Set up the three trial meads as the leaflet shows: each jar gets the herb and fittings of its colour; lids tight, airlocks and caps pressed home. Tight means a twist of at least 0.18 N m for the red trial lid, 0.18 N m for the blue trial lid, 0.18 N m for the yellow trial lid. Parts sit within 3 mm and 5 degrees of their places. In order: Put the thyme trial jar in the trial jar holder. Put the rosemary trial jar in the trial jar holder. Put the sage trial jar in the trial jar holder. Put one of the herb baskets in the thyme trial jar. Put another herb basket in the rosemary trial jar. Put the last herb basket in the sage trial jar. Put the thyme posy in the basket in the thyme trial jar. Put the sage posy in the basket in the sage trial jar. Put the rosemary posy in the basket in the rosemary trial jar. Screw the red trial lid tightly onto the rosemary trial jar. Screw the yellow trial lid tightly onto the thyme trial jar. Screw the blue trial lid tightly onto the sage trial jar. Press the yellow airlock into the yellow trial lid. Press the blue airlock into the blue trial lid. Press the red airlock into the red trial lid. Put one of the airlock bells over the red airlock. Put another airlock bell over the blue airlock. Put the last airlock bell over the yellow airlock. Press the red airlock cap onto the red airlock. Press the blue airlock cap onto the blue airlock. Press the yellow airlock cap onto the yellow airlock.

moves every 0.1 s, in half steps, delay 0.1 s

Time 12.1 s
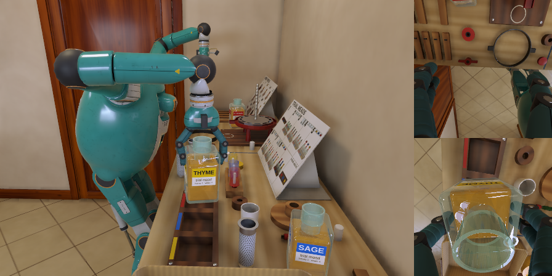C520 R495583426500600500599500516081t500449646i512547647m488547647e419522427 L492556666500600500498500400126t500575645i512426647m488426647e429520699

R481510402500516500500
R483528411498516500500
R486544426498516500500
R492552458498514500500
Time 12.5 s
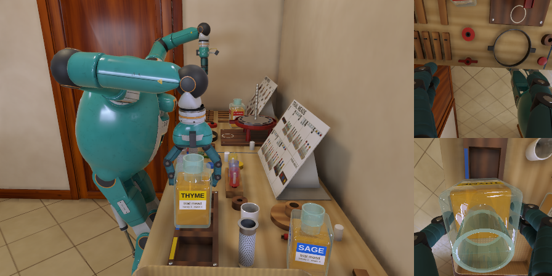C520 R491587407500600501600500506081t500449646i512547647m488547647e419522427 L492556666500600500498500400126t500575645i512426647m488426647e429520699

R497548485498510500500
R500526502
R501502504500502500500
hold
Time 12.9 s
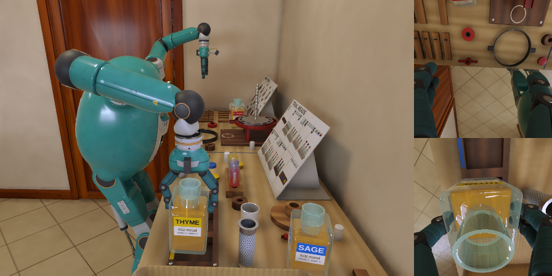C520 R490598401500600500600500498081t500449646i512547647m488547647e421523427 L492556666500600500498500400126t500575645i512426647m488426647e429520699

hold
hold
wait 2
R498490502
hold
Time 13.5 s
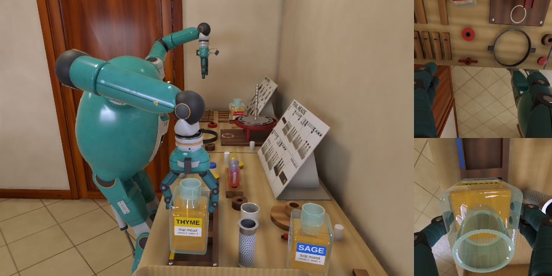C520 R490598401500600500600500498081t500449646i512547647m488547647e421523427 L492556666500600500498500400126t500575645i512426647m488426647e429520699

R500492502
hold
hold
R511504498498498498500
R519516496499496494500
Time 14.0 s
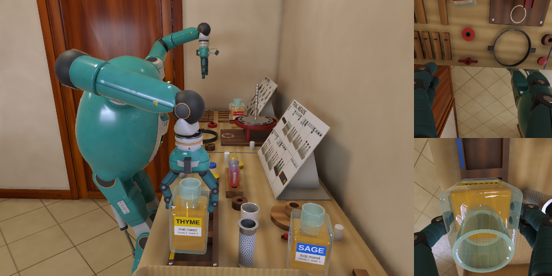C520 R490598401500600500600500498081t500449646i512547647m488547647e421523427 L492556666500600500498500400126t500575645i512426647m488426647e429520699

R515530497
R504536499
R500532500
R500520502
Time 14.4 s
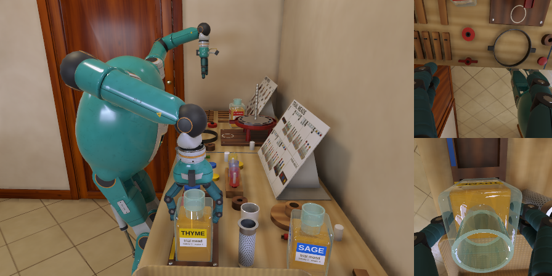C520 R492607400503600500600497499081t500448645i512547647m488547647e424524426 L492556666500600500498500400126t500575645i512426647m488426647e429520699

R500508502
R500506500
hold
R500506500
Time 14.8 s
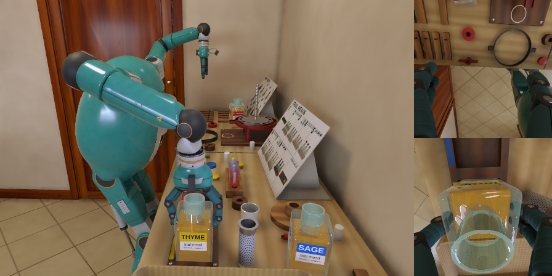C520 R492608400503600500600497500081t500448645i512547647m488546647e425524426 L491556667500600500498500400126t500575645i512426647m488426647e429520699

hold
hold
R500494500
hold
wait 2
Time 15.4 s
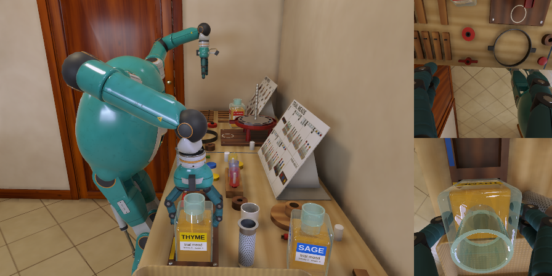C520 R493608400503600500600497500081t500448645i512547647m488546647e425524426 L492556666500600500498500400126t500575645i512426647m488426647e429520699

R500492502
hold
hold
hold
R500500500t500527498i500479498m500479498 L511488506t500495500i500505500m500505500
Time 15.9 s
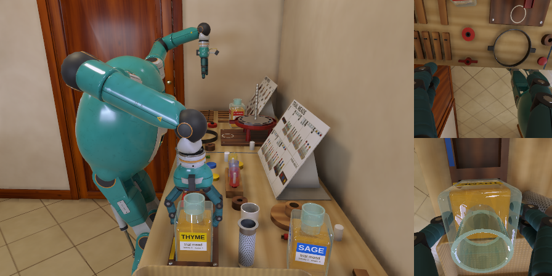C520 R492608400503600500600497500081t500448645i512547647m488546647e425524426 L492556666500600500498500400126t500575645i512426647m488426647e429520699

Rt500508500i500494500m500494500 L528482514t500489500i500510500m500510500
Rt500499500i500501500m500501500 L554504523500498500500t500491503i500507502m500507502
Rt500498500i500502500m500502500 L577530532t500499500i500501500m500501500
Rt500497500i500503500m500503500 L586544538500498500500t500499499i500504499m500504499
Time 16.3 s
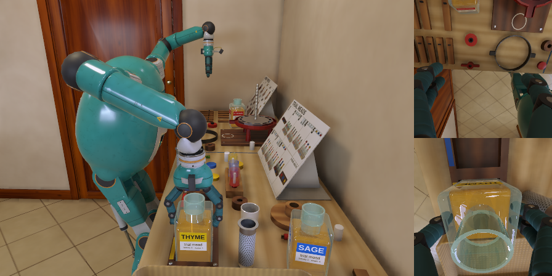C520 R493608400503600500600497499085t500446645i512548647m488548647e425524426 L500556670500600500499500400116t500566647i512434648m488434648e434520699

R500496500t500497500i500505500m500505500 L586548538t500500498i500502499m500502499
R498478500t500492500i500510500m500510500 L585548535500498498500t500498499i500503499m500503499
R498454500t500495500 L583550535t500497500i500501500m500501500
R498424500t500497500 L582552537500498498500t500485503i500512502m500512502
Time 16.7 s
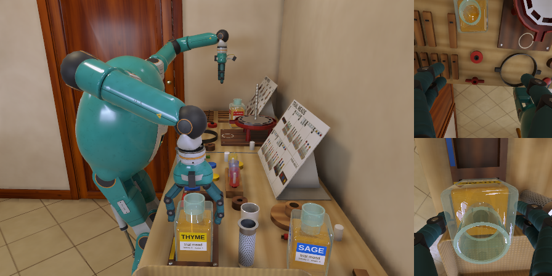C520 R492605400503600500600497499097t500440645i512555647m488555647e424524426 L519566678500600499501499400112t500566646i512437647m488437647e447521697

R497404504 L582554537502496498500t500498500i500501500m500501500
R498400520t500501500 L581556535t500494501i500506501m500506501
R498412542 L571560531500498498500t500506498i500495499m500495499e557520481
R494428570500500502500 L549558520
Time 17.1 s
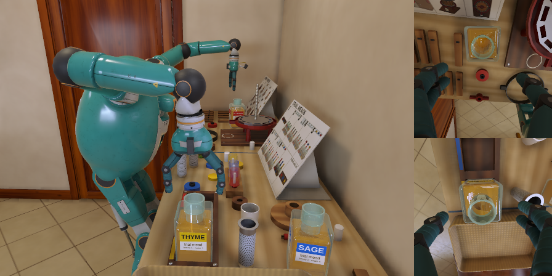C520 R492583405503600500600497499101t500440645i512559647m488558647e418521428 L538580687499600499503499400100t500559647i512442648m488442648e464527693

R492446590 L524550511i500496499m500496499
R492454598502500502500 L507530506
R494456601e494504499 L502510500
R494456599502500502500
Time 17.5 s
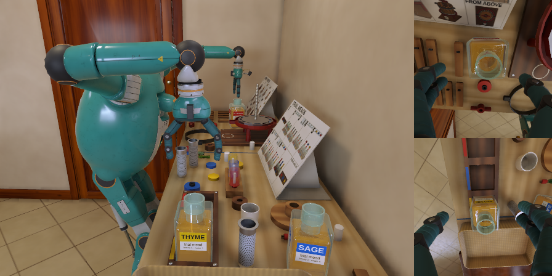C520 R491573423502600499600498500101t500440645i512559647m488559647e415520428 L541587688500600500503500400108t500563645i512438647m488438647e467530692

R494454601
R494456601502500502500
R494456599502500502500
R496464583
